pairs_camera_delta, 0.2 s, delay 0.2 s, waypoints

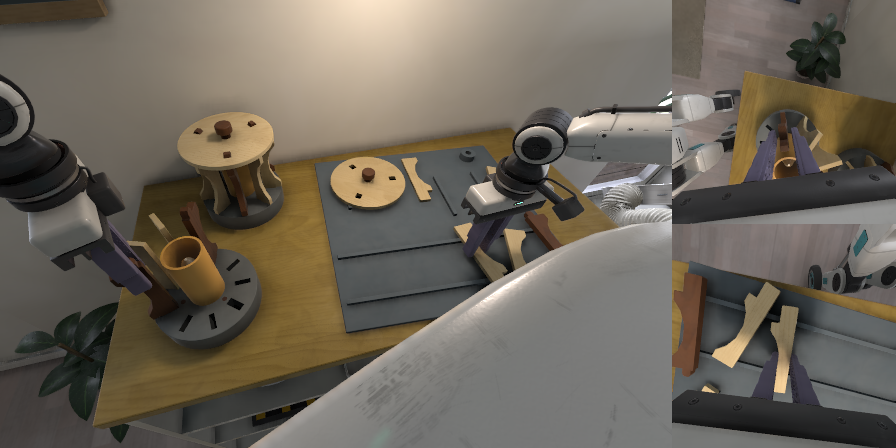R 282 47 617, 0 64 76, -96 22 -19, 21. L -283 72 433, 0 64 77, -57 -63 53, 28. Base. Head -32 50. Camera 533, 0 -64 -77

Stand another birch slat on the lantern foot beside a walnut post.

R: position x=+0 y=-8 z=-9 rotation rx=-0.1 ry=+0.2 rz=+0.1 grip=-21 | L: position x=+0 y=-9 z=-10 rotation rx=+0.6 ry=+0.6 rz=+0.4 | head pan=+0.2 tilt=-0.1
